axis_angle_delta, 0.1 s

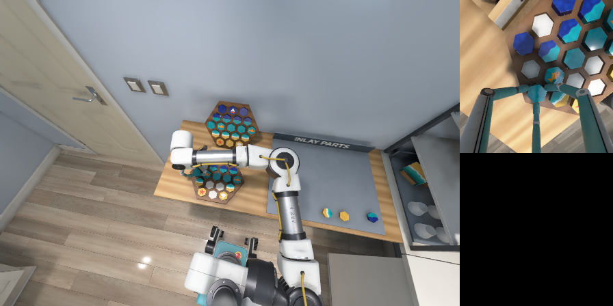R 414 276 31, -1 -1 -100, -94 -35 1, 39, tips 0 -25 200, 23 13 199, -23 13 199. Base. Camera 131 16 879, 46 12 -88, 26 -97 0

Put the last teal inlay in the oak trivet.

position: 0.0 -0.1 -0.2; rotation: 0.00 0.01 -1.00 7.5; gripper: 4.1; thumb: 0.0 -0.2 0.0; index: 0.1 0.0 0.0; middle: -0.1 0.0 0.0
base: 0.0 0.0 0.0
